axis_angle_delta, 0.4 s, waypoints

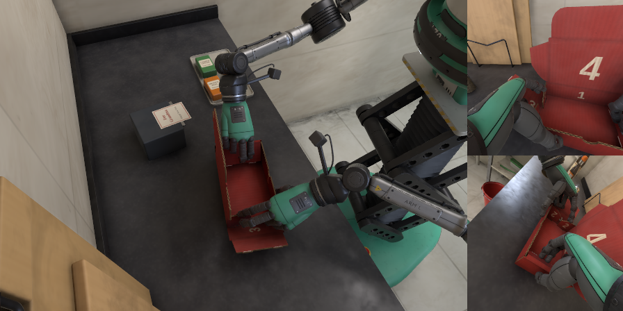R 524 17 40, 1 0 -100, -1 100 0, 26, tips 15 26 124, 24 67 126, 6 67 125, -10 40 66, -22 39 60. L 512 186 47, 42 -44 -79, -83 -54 -13, 96, tips 17 9 122, 24 -101 126, 7 -106 125, -10 -40 66, -22 -39 60. Base. Camera 632 571 743, -9 -61 -79, -99 15 0

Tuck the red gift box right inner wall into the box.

right position: 0.2 -0.5 -0.7; rotation: -0.59 0.67 -0.46 0.3; gripper: 0.0; thumb: 0.3 2.7 -0.9; index: -0.2 -1.4 -0.4; middle: 0.0 -1.3 -0.5; ring: 0.0 0.0 -0.3; little: 0.1 0.0 -0.3
left position: -0.1 0.0 -1.0; rotation: -0.23 0.97 0.09 2.1; gripper: 8.3; thumb: 0.2 -0.1 0.0; index: -0.4 1.1 0.2; middle: 0.0 0.0 0.0; ring: 0.0 0.0 0.0; little: 0.0 0.0 0.0
base: 0.0 0.0 0.0
